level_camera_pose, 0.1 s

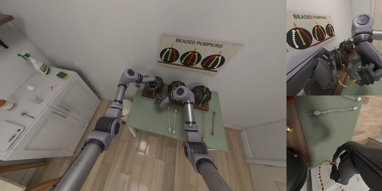R 86 638 340, -74 38 56, -14 73 -67, 1, tips 14 34 108, 22 56 109, 5 45 63, -12 43 56, -28 40 51. L 85 582 393, 43 87 -24, -82 26 -51, 1, tips 15 -35 108, 22 -56 110, 5 -45 63, -12 -43 55, -28 -40 50. Base. Head 0 60. Camera 1592, 0 87 50, 100 0 0
R522659335426538556486573433001t500500500i500500500m500500500r500500500l500500500 L521645348543587476418526449001t500500500i500500500m500500500r500500500l500500500 B500500500 E500500

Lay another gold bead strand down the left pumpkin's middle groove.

R521660336426535557483573434000t502506498i499494497 L521646349545587478420528447000t502494497i500506497r500501501
